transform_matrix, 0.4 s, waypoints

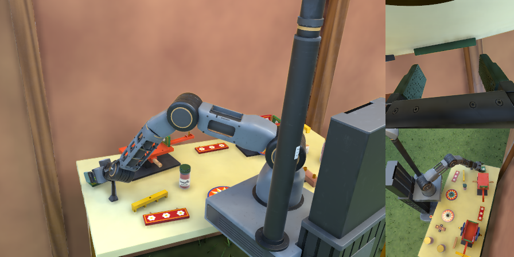R 646 328 798, 88 6 -47, -6 100 1, 92. Base. Camera -498 811 1585, 70 -57 -44, -62 -79 4
matrix: -0.466 -0.063 0.883 0.646 -0.025 0.998 0.058 0.328 -0.885 0.005 -0.466 0.798; gripper: 0.092
base: 0.000 0.000 0.000

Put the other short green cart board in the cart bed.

matrix: -0.465 -0.063 0.883 0.648 -0.024 0.998 0.058 0.327 -0.885 0.006 -0.465 0.779; gripper: 0.052
base: 0.001 0.000 0.000
